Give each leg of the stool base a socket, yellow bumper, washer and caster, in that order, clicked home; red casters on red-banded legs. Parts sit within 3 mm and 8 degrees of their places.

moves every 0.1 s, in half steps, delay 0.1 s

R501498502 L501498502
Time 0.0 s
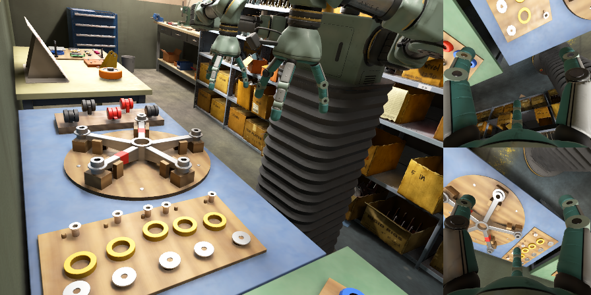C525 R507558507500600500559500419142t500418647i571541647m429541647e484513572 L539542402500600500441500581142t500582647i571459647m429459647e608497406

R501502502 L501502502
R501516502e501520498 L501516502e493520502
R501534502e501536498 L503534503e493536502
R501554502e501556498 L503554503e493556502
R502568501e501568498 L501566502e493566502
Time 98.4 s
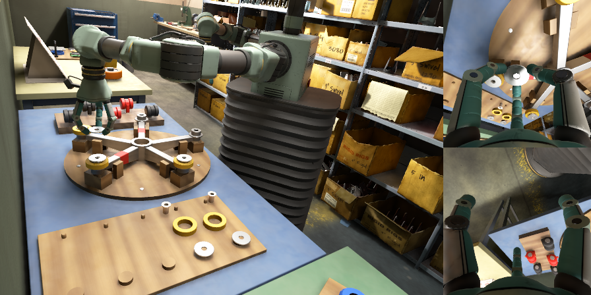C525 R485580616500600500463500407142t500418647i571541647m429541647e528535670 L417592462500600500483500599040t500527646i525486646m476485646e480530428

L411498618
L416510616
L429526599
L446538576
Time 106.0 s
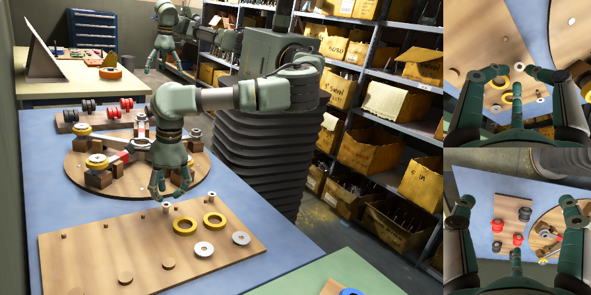C525 R445572591500600499517499401142t500418647i571541647m429541647e457531656 L478611413500600500448500586033t500525646i521488646m479488646e547536416

R493512579
R496520551502506501500
R497516524 L502498501
hold
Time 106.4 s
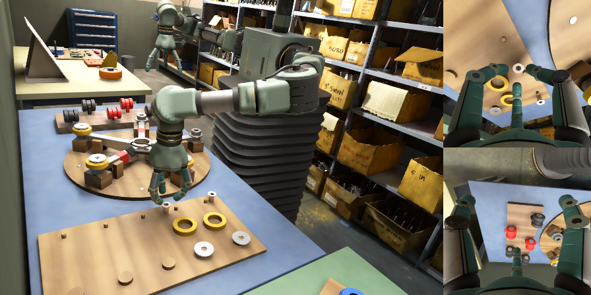C525 R443574604500600499511499401142t500418647i571541647m429541647e467532668 L479613413500600500449500586035t500526647i522487647m478487647e547537416

hold
hold
R504498501
hold
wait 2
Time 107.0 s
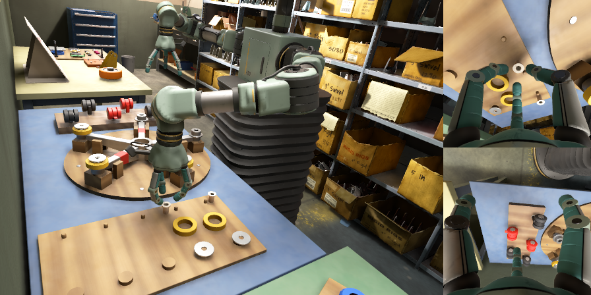C525 R443575605500600500511500401142t500418647i571541647m429541647e468532669 L479613413500600500449500586035t500526647i522487647m478487647e547537416

R504496501
L502498499
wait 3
L503510505
L504522507
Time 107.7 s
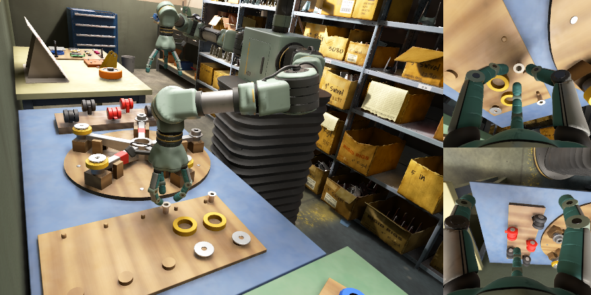C525 R443575605500600500511500401142t500418647i571541647m429541647e468532669 L479613413500600500449500586035t500526647i522487647m478487647e547537416

L504534507
L503538505t500495500i496503500m504502500
L502534501t500494500i495503500m504503500
L502528501t500494500m505503500
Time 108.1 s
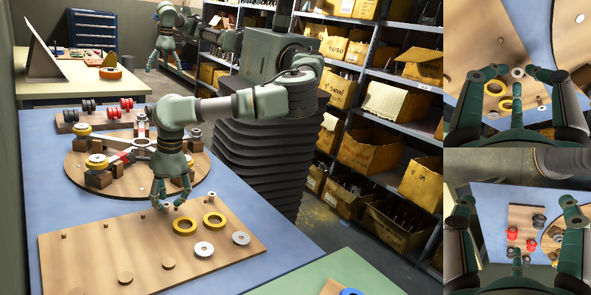C525 R443575605500600500511500401142t500418647i571541647m429541647e468532669 L479618414500600500449500586031t500523647i521488647m479488647e547540416

L502516501t500494500i495503500m505503500
Lt500494500i495503500m505503500
Lt500494500i495503500m505503500
Lt500494500i495503500m505503500
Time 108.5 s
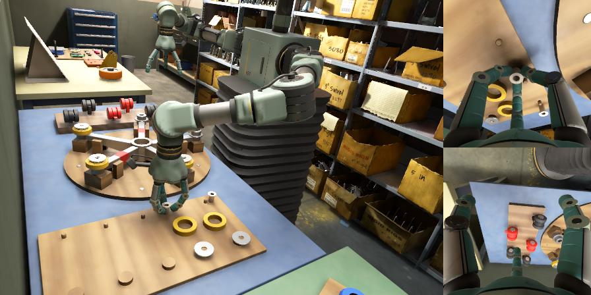C525 R443575605500600500511500401142t500418647i571541647m429541647e468532669 L479621414500600500449500586017t500516647i515491647m485491647e547542417

Lt500494500i497502500m503502500
L502494501t500495497i493504496m507504496
L501478502t500491495i487508492m513507492
L500456506t500488492i482510488m518510488
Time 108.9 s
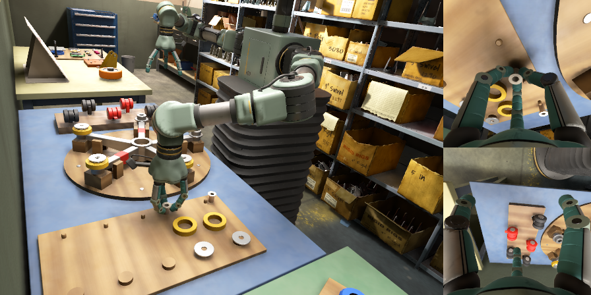C525 R443575605500600500511500401142t500418647i571541647m429541647e468532669 L479621414500600500449500586012t500512647i513493647m487493647e547542417

L492428527
L484412551m516508491
L471412583i483508490
R502498501 L462422606t500490495
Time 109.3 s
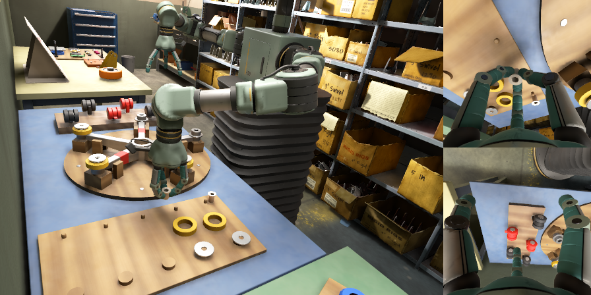C525 R444575605500600500511500401142t500418647i571541647m429541647e468532669 L477611419500600500449500586010t500511646i513493646m488494646e547537416

L458436621
L454446626
L455456631
L455462633
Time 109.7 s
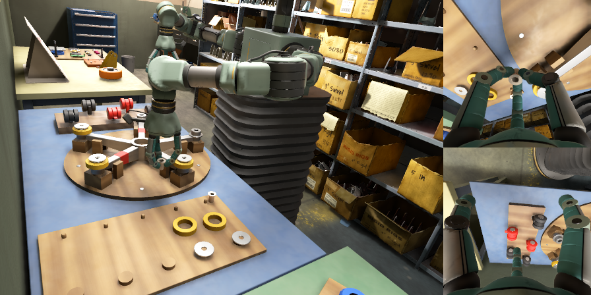C525 R443575605500600500511500401142t500418647i571541647m429541647e468532669 L470600438500600500449500586010t500511646i512493646m488494646e539532419

L454468635m517507491
L452472636
L452476636
L452480636
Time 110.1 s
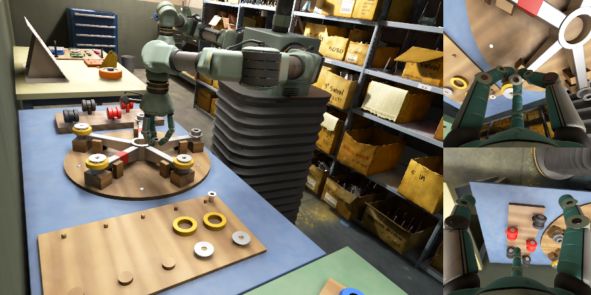C525 R443575605500600500511500401142t500418647i571541647m429541647e468532669 L462596460500600500449500586010t500511646i512493646m488494646e526529426

L452482636
L454484637
L454486637
L454488635
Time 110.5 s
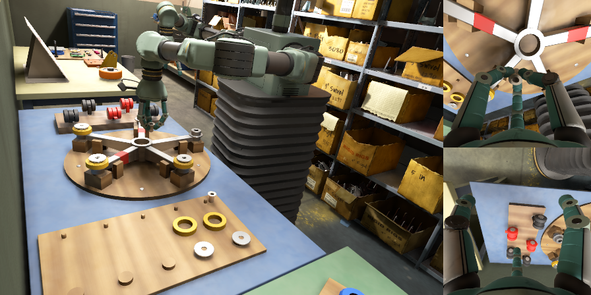C525 R443575605500600500511500401142t500418647i571541647m429541647e468532669 L454593482500600500449500586010t500511646i512493646m488494646e511528438

L452492634i483507490m517506490
L452496634
L452498636
L454500637
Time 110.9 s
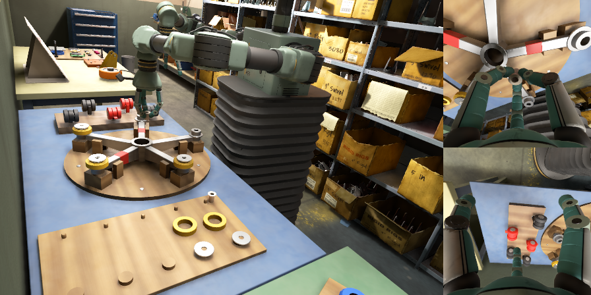C525 R443575605500600500511500401142t500418647i571541647m429541647e468532669 L445592504501600500449500586010t500511646i513493646m488493646e498527454

L454506635
L455510631
L462518614
L470524593
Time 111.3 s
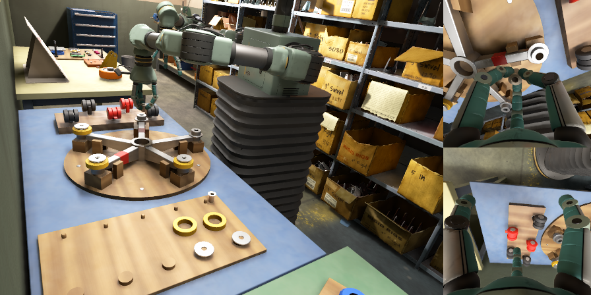C525 R443575605500600500511500401142t500418647i571541647m429541647e468532668 L437593526501600500449500586010t500511646i513493646m488493646e488528474

L482526557
L492524529
L498516508
L502508501t500491496i481507490m517506491
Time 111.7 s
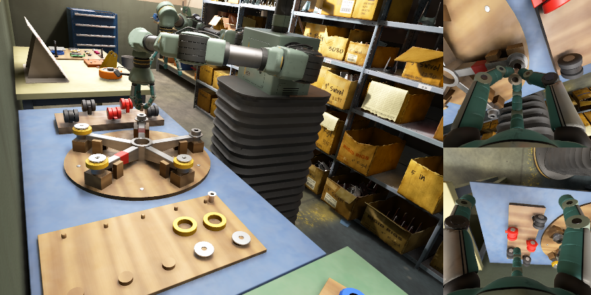C525 R443575605500600500511500401142t500418647i571541647m429541647e468532668 L434598536501600500449500586010t500511646i513493646m488493646e484531487

hold
hold
hold
hold
hold
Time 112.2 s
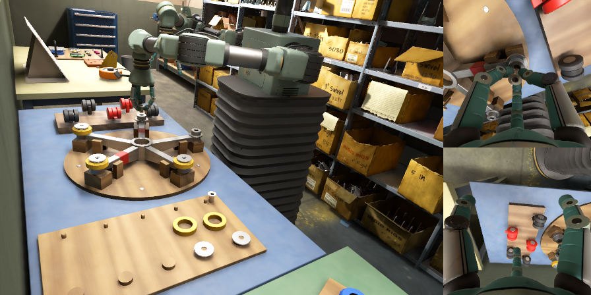C525 R443575605500600500511500401142t500418647i571541647m429541647e468532668 L433599536500600500449500586010t500510646i513492647m488493646e484532487

L505496495
hold
hold
hold
hold
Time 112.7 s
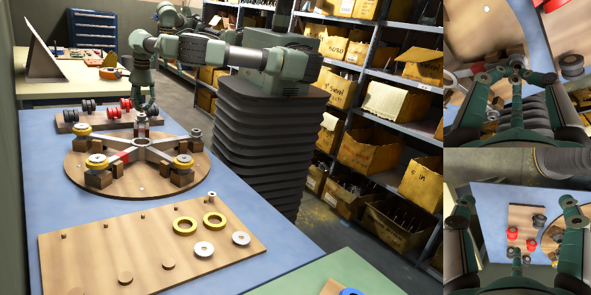C525 R443575605500600500511500401142t500418647i571541647m429541647e468532668 L434599536500600500449500586010t500510646i513492647m488493646e484532487

L502500501
L504504501t500492495i481507489m518506490
L503510503
L504512501
L504512501
L502512499
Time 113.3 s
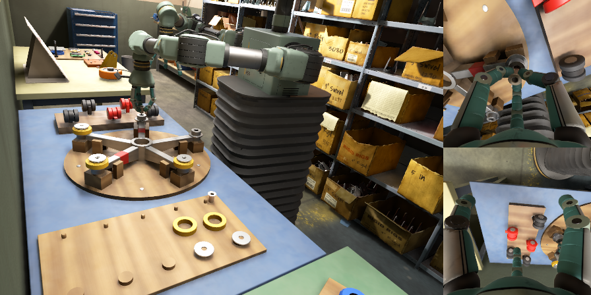C525 R443575605500600500511500401142t500418647i571541647m429541647e468532668 L434600536500600500449500586010t500510645i512492646m488493646e484533487

L504512499
L502512499e499520504
L504508499
L502504499t500493497m518505490
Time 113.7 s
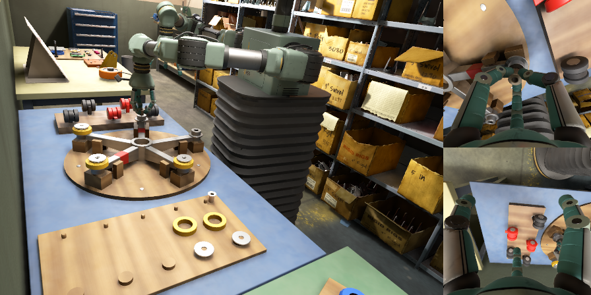C525 R443575605500600500511500401142t500418647i571541647m429541647e468532668 L434602536500600500449500586010t500510645i512492646m488493646e484535487

hold
hold
hold
Lt500496498i489504494m510503495
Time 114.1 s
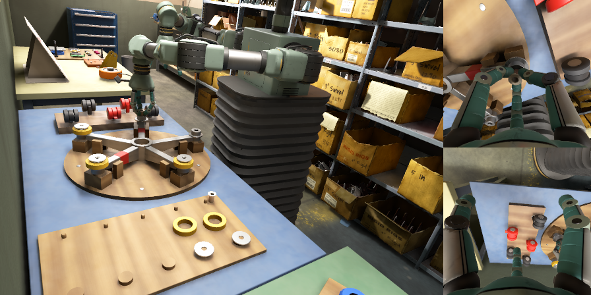C525 R443575605500600500511500401142t500418647i571541647m429541647e468532668 L434603536500600500449500586010t500511646i512492646m488492646e484536487

Lt500499500i499500500m501500500
Lt500501500i501499500m499499500
Lt500503500i502499500m498499500
Lt500504499i503498499m497499499
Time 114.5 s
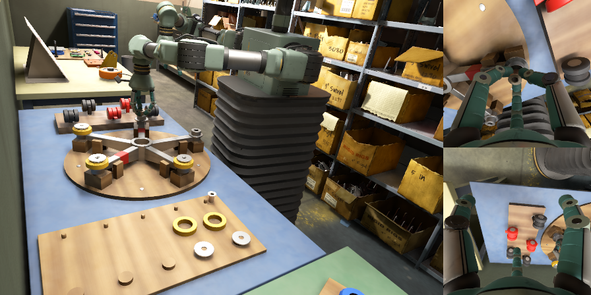C525 R443575605500600500511500401142t500418647i571541647m429541647e468532668 L434603536500600500449500586014t500512646i514491647m487491647e484536487

Lt500508500i506497500m494497500
Lt500508501m494497500
Lt500507501i503498500m496498500
hold
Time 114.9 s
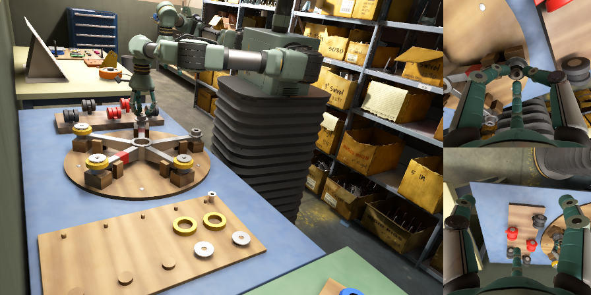C525 R443575605500600500511500401142t500418647i571541647m429541647e468532668 L434603536500600500449500586027t500520646i519489647m481489646e484536487

hold
L505494497t500495500i496503500m503502500
L505488495t500495500
L505484495t500495500m503502500
Lt500495500i496502500m503502500
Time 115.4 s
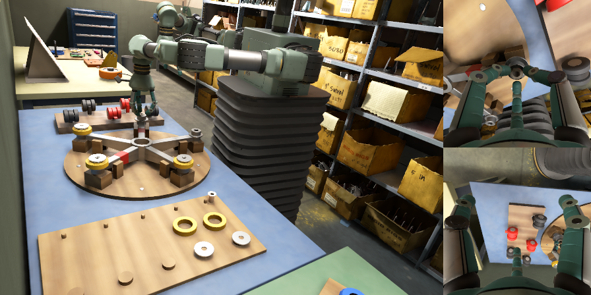C525 R443575605500600500511500401142t500418647i571541647m429541647e468532668 L434603536500600500449500586023t500519647i517490647m482489646e484536487

Lt500495500i496502500m503502500
Lt500495500i496502500m503502500
Lt500495500i496502500m504502500
L502500499t500495500i496502500m504502500
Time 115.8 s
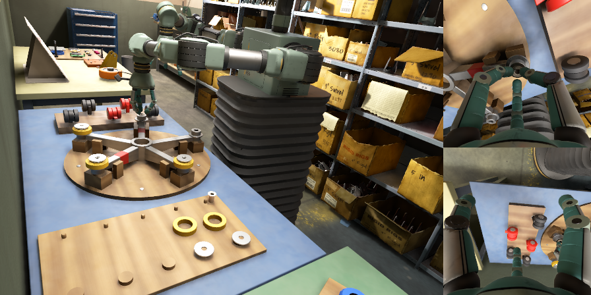C525 R443575605500600500511500401142t500418647i571541647m429541647e468532668 L434602536500600500449500586014t500513647i513493647m485492646e484535486

L504504499t500495500i496503500m504502500
L504510499t500495500i495503500m504502500
L504516499t500495500i495503500m504502500
L504520499i495503500m504503500
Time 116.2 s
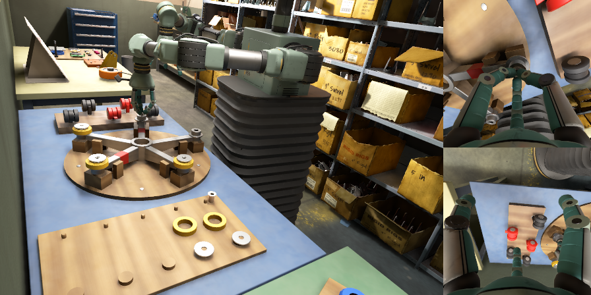C525 R443575605500600500511500401142t500418647i571541647m429541647e468532668 L434602536500600500449500586004t500508647i509495647m489494646e484536486

L504526499m504503500
L504534499m505503499
L504538499t500495498i495504497m504503498
Lt500490495i488507493m511506493
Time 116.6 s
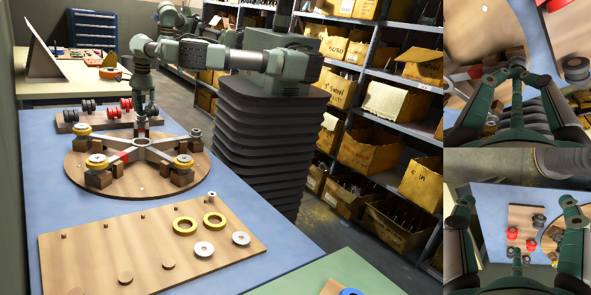C525 R444575605500600500511500401142t500418647i571541647m429541647e468532668 L434602536499600500448499586000t500506648i507495648m492495647e484536487

Lt500486492i483511488m516509489
Lt500486492i482511488m516510489
hold
hold
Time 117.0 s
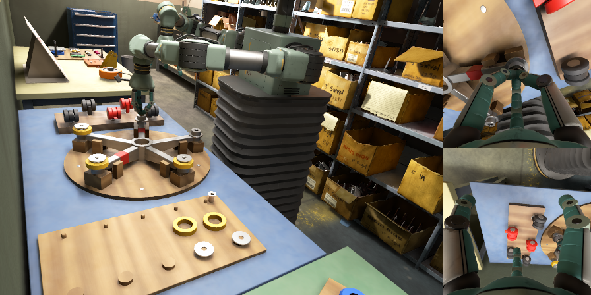C525 R444575605500600500511500401142t500418647i571541647m429541647e468532668 L433603536499600500449499586000t500504646i506495646m494495646e484536487

L507514496
L510492493i484511489
L521470477t500495496i491507494m508506494
L537450456t500510500i506498499m494498499
L557438429t500520500i515493500m485492500
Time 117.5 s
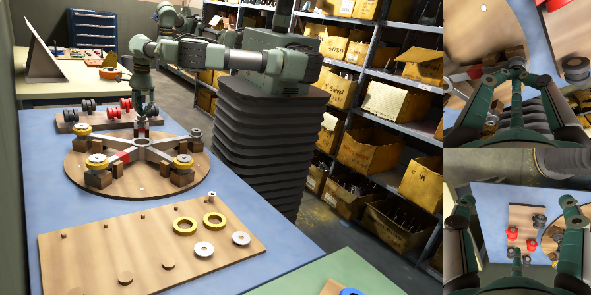C525 R443575605500600500511500401142t500418647i571541647m429541647e467532668 L434602535500600500449500586000t500505646i506495646m494495646e485536486

L574446404t500519501i516491501m485491501
L583458390
L585470382e561486372
L585478382i502499500
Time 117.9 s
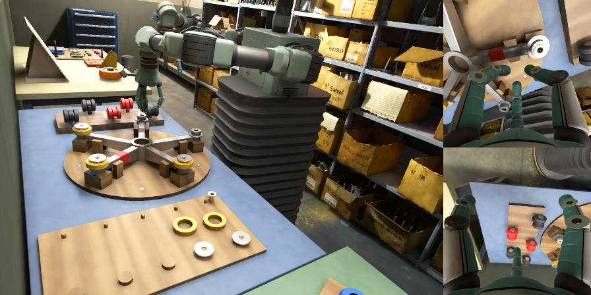C525 R444575605500600500511500401142t500418647i571541647m429541647e468532668 L444594522500600500449500586032t500525647i520488647m480488646e490529468

L587484381m499500500
L589488383
L589490382
L589494382
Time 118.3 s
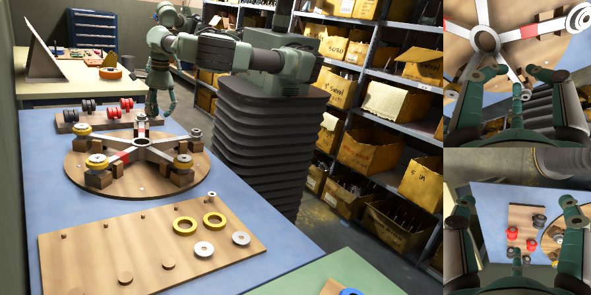C525 R443575605500600500511500401142t500418647i571541647m429541647e468532668 L457591503500600500448499586035t500526647i522487647m478487646e502527448

L587498381
L587502381
L587504381
L587508381
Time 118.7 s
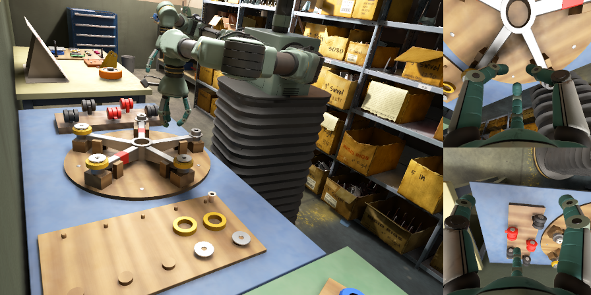C525 R443575605500600500511500401142t500418647i571541647m429541647e468532669 L471591483500600500449499586035t500526647i522487647m478487646e519526431

L587510381
L587516383
L587520383
L586528385
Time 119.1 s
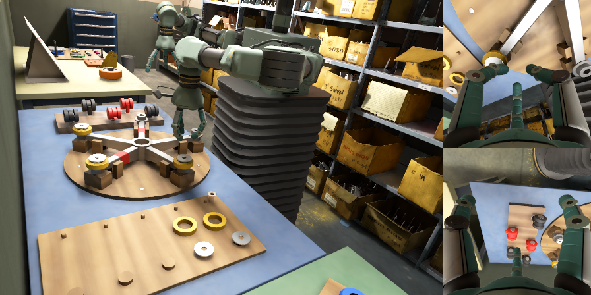C525 R443575605500600500511500401142t500418647i571541647m429541647e468532669 L485592464500600500449499586035t500526647i522487647m478487646e540527419

L584534386
L583544388
L577554395
L566564411
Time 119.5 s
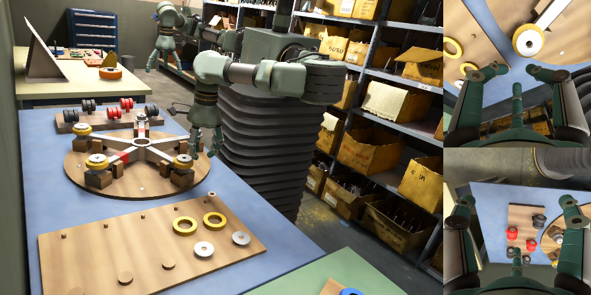C525 R443575605500600500511500401142t500418647i571541647m429541647e468532669 L499598445500600501449499586035t500526647i522487647m478487646e561530413

L552568432
L533560457
L517546478
L508528492
